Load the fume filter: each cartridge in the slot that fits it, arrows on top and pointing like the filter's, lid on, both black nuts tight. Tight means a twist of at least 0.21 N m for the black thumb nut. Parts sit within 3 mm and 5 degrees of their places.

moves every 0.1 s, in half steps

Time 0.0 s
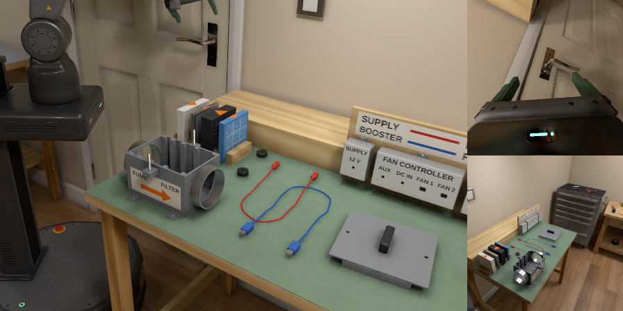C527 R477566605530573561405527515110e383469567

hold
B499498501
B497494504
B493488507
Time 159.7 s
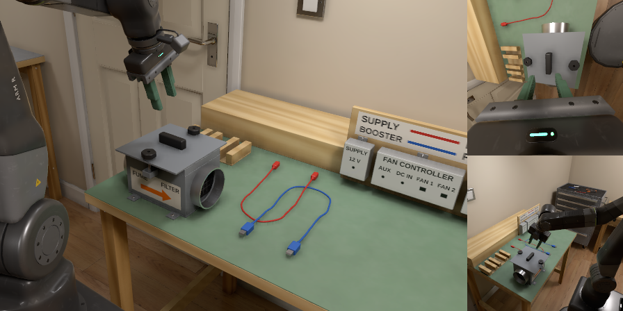C527 R469587473517595526453531417041e425497380

done
